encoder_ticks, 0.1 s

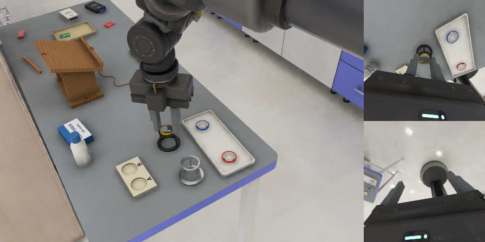R joints 135 -16 -118 78 -57 51 -172, 482 87 335, 0 0 -100, 0 -100 0, 110. L joints -59 117 9 72 -42 27 101, 414 706 53, 0 0 -100, 0 -100 0, 29. Torso joints 720. Camera -99 509 567, 70 22 -68, 25 -97 -6
3588,1867,703,2931,1402,2628,89,110,1381,3375,2150,2868,1572,2360,3196,29,720

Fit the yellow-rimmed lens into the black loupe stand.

3588,1867,703,2931,1402,2628,89,110,1379,3375,2151,2866,1573,2361,3196,44,720
